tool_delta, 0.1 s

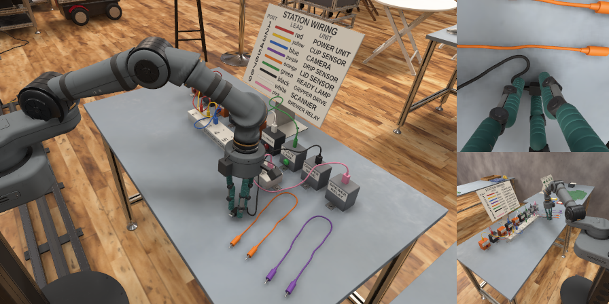R 31 675 603, -6 99 -10, 15 -9 -98, 27. Base. Camera 694, 0 62 78, 100 0 0

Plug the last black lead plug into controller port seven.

R502498505500499500473 B500500500
